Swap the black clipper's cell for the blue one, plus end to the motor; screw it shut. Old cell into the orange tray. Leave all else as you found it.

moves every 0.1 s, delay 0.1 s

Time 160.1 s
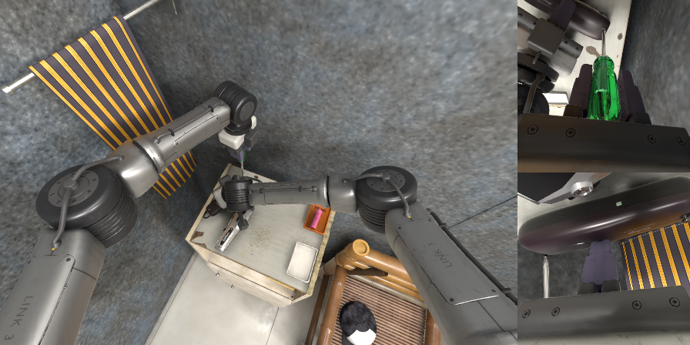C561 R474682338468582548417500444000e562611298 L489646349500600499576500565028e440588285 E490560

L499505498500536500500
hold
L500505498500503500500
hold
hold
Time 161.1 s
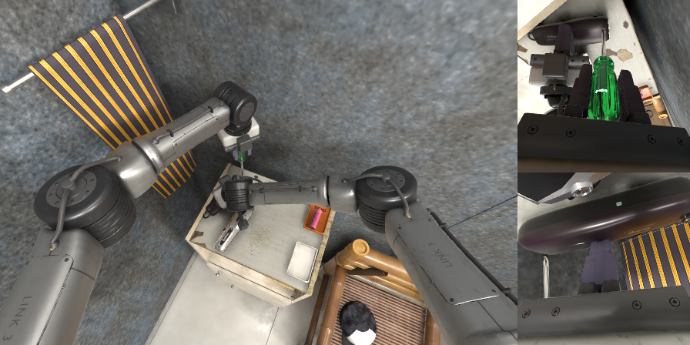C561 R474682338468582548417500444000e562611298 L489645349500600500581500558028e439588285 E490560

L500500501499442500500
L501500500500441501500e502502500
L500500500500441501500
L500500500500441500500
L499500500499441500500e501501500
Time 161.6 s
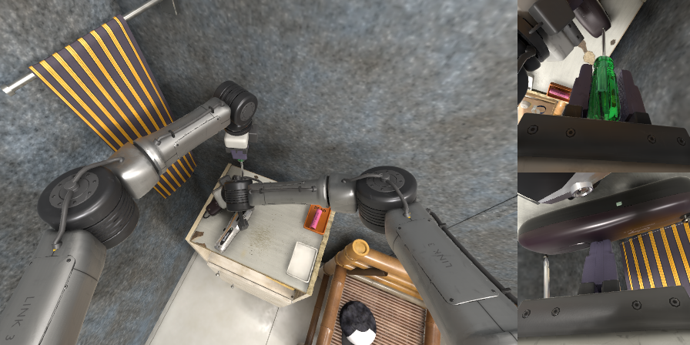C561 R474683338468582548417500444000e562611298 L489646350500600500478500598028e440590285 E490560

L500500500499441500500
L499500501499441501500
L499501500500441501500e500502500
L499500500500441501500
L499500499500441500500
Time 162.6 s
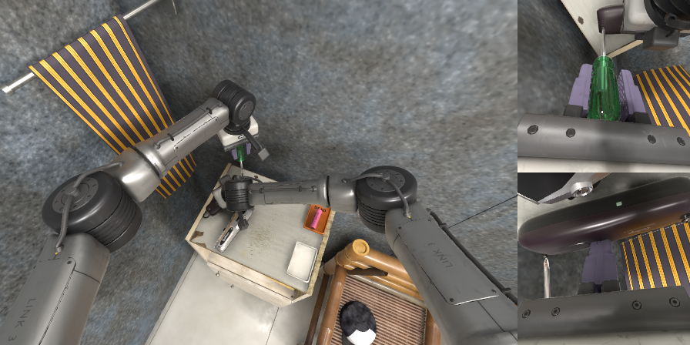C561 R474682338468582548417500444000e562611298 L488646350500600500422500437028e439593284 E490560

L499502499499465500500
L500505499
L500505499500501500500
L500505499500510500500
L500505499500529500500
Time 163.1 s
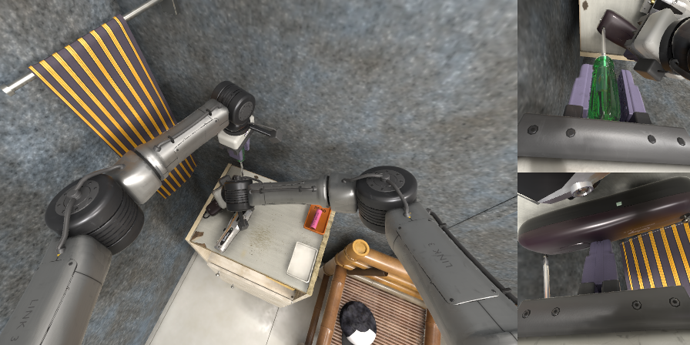C561 R474682338468582548417500444000e562611298 L488646350501600500452500412028e440594284 E490560

L500505499500548500500e500495501
L500505499501557500500
L500505499500559500500
L501505499500559500500
L501505499500559500500
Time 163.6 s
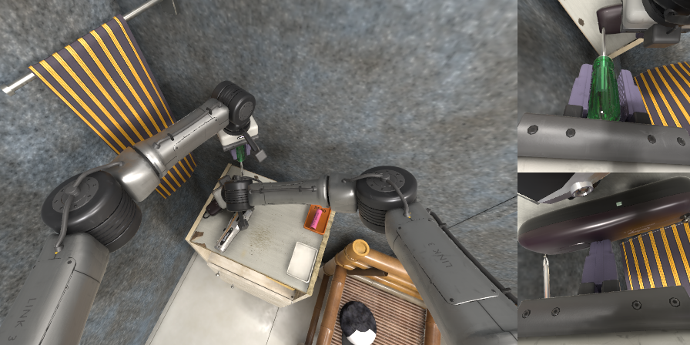C561 R474682338468582548417500444000e562611298 L488646350501600499402500480028e440592284 E490560

L501505499500559500500e502496501
L501505499501559500500
L501505498501559500500
L500505498501559500500
L500505499500560500500
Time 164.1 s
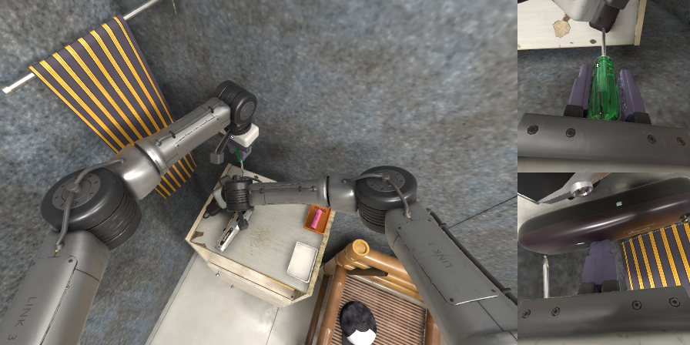C561 R474682338468582548417500444000e562611298 L489646350500600500434500575028e440590285 E490560

L500505499500560500500e500498500
L500505498500559500500e499496500
L500505498501559500500
L500505498501559500500
L500505498500559500500
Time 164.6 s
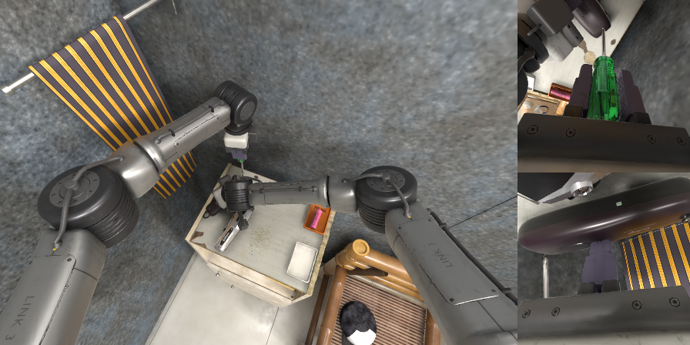C561 R474682338468582548417500444000e562611298 L489646349500600499533500594028e440589285 E490560

L499505498500559500500
L499505498500556499500e498498500
L499505498500536499500
L500505498500515500500
hold
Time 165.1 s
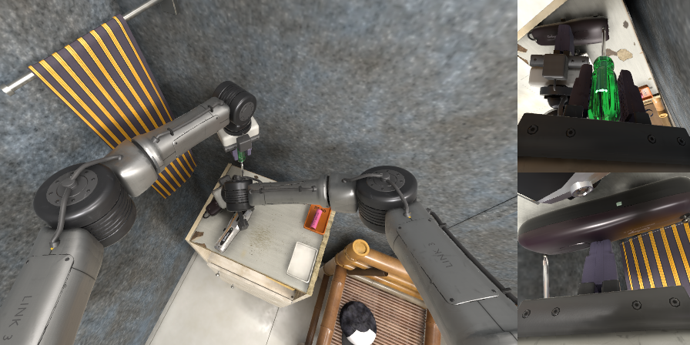C561 R474682338468582548417500444000e562611298 L489646349501600499592500540028e440588285 E490560

hold
L500502499
L500500499500497500500
L500499499500477500500
L500499500500455500500
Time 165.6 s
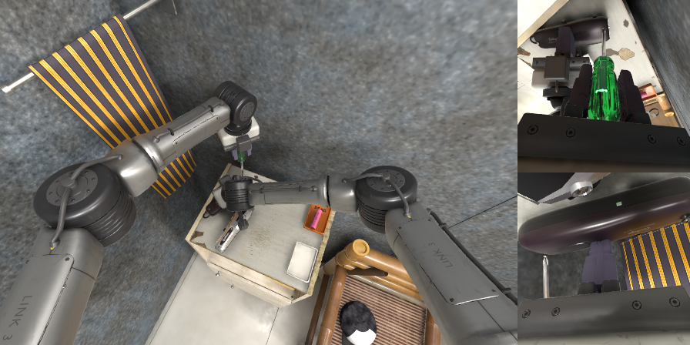C561 R474682338468582548417500444000e562611298 L489646349500600500590500543028e439588285 E490560

L500500500500444500500
L500500500500441501500e501500500
L500500500499441501500
L500500501499441500500
L500500501500441500500
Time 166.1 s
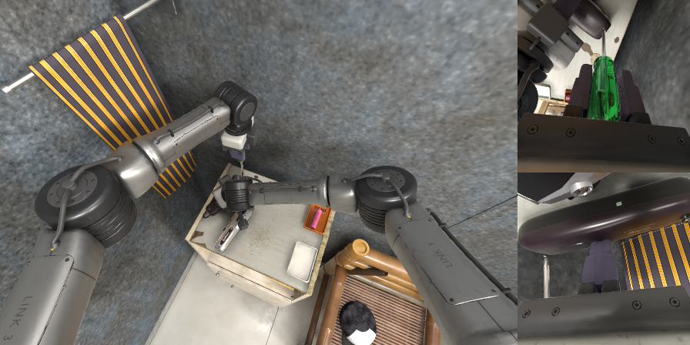C561 R474682338467582548417500444000e562611298 L489646349500600499510501599028e440589285 E490560

L500500500500441501500e501501500
L500500500499441501500
L499500500499441500500
L499501500500441500500e499502499
L499500500500441500500
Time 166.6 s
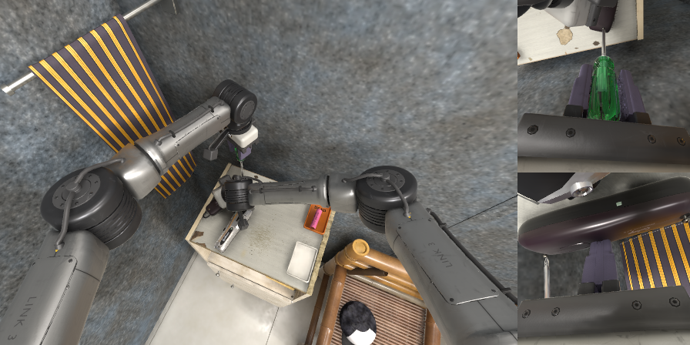C561 R474682338468582548417500444000e562611298 L489645350500600499418501557028e440590285 E490560

L499500500500441501500
L499501499500441500500
L499500499500441500500e498502500
L499500499499441500500
L500500499499441501500
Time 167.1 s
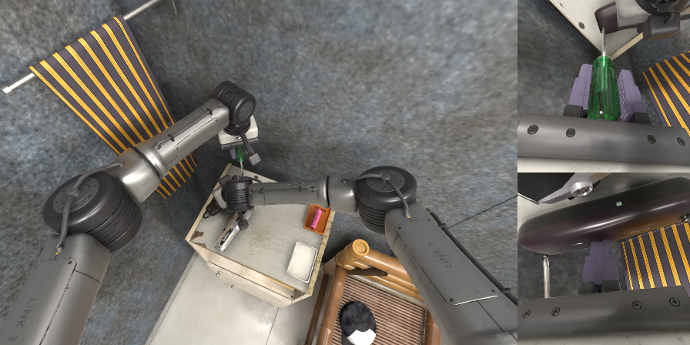C561 R474682338468582548417500444000e562611298 L488646350500600500411500455028e440592284 E490560

L500501498500445500500
L500503499500465500500e499502499
L500506499
L500505499500501501500
L500505499500510500500
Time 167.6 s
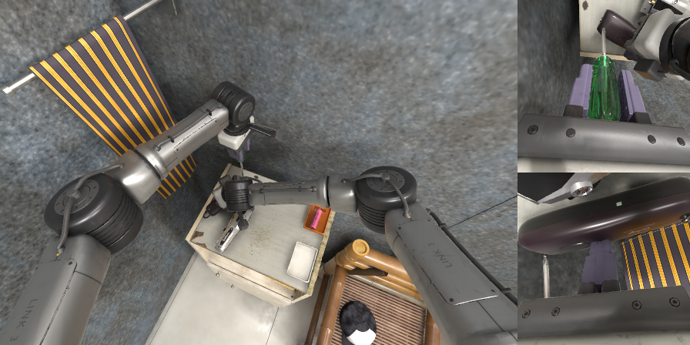C561 R474683338468582548417500444000e562611298 L488646350501600499454500411028e440593284 E490560

L500505499500529500500
L500505499500548500500
L500505499501557500500
L500505500500559500500e501496501
L500505500500559500500e501495501
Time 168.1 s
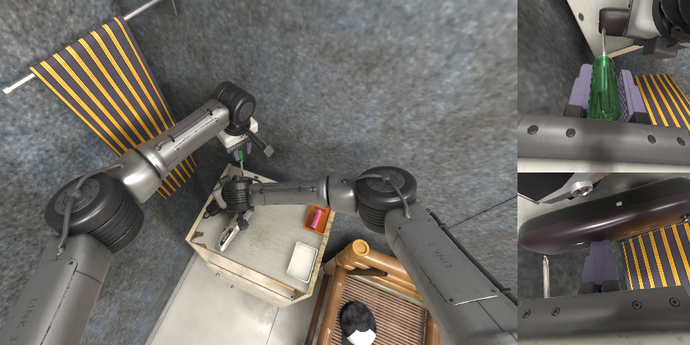C561 R474682338468582548417500444000e562611298 L488646350501600499405500470028e440592284 E490560

L501505499500559500500e501497500
L501505498501559500500e500499500
L501505499501560500500e501499500
L500505499500559500500e501499500
L500505499500559500500
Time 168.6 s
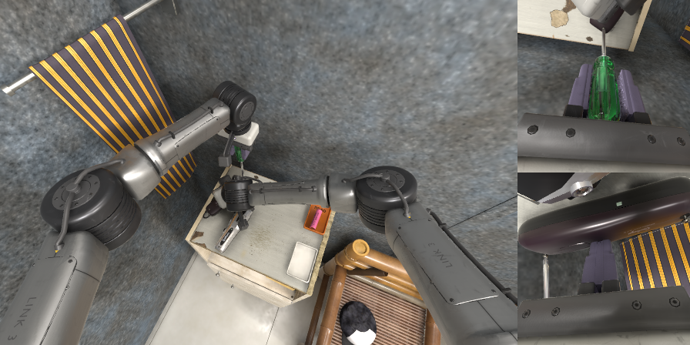C561 R474683338468582548417500444000e562611298 L489646350501600499420501560028e440590285 E490560

L501505498501559500500
L501505498501559500500
L500505498501560500500e498497500
L500505498501560500500
L500505498501559500500
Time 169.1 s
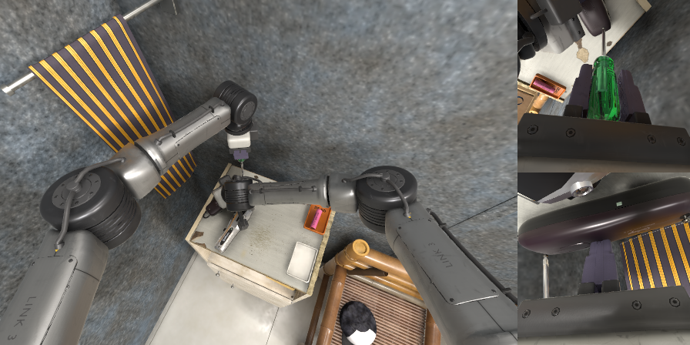C561 R474682338468582548417500444000e562611298 L489646350500600499512501599028e440589285 E490560

L500505498500559500500
L499505498500560500500
L499505498500556500500e499498500
L499505498500536500500
hold
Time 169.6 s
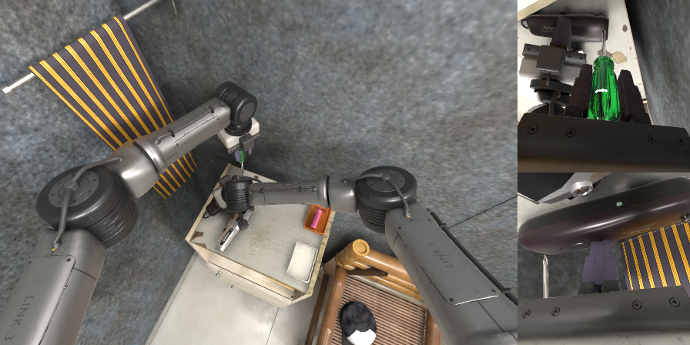C561 R474682338468582548417500444000e562611298 L489646349500600499590500543028e440588285 E490560

hold
L500505499500501500500
hold
hold
L500502498
L500500498500497500500
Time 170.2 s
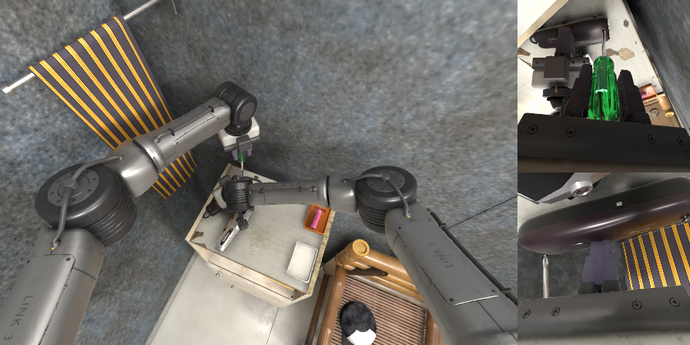C561 R474682338468582548417500444000e562611298 L489646349500600500592500539028e440588285 E490560

L500499499500477500500
L500499500500455500500
L500500501500444500500
L500500501499442500500e502500500
L500500500499441500500
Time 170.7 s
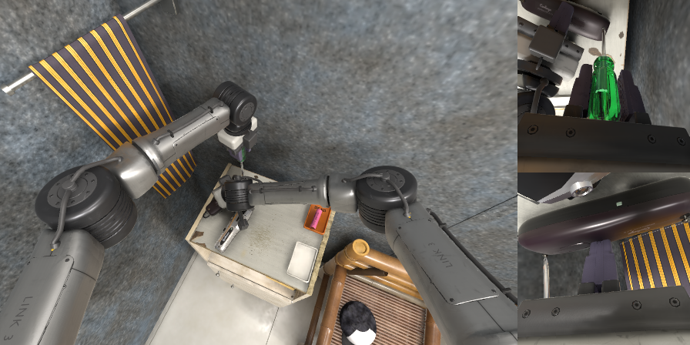C561 R474682338467582548417500444000e562611298 L489646349501600500541500591028e440589285 E490560

L500499500500441501500
L500500500500441501500
L500500501499441500500e502501500
L500501500499441500500
L499500500500441501500
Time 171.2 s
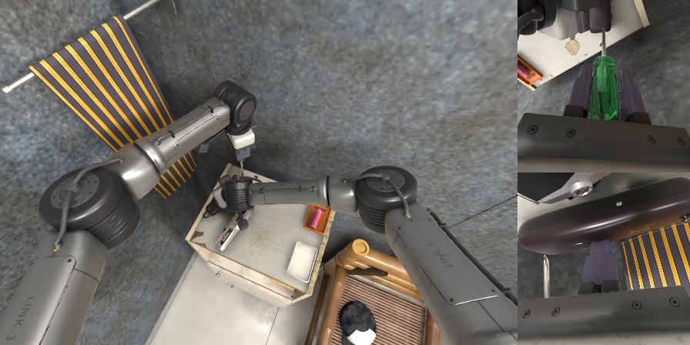C561 R474682338467582548417500444000e562611298 L489646350500600499440501580028e440590285 E490560

L499501499500441501500
L499500500500440500500e499501500
L499500500500440500500
L499500500499441500500
L499501499499441500500
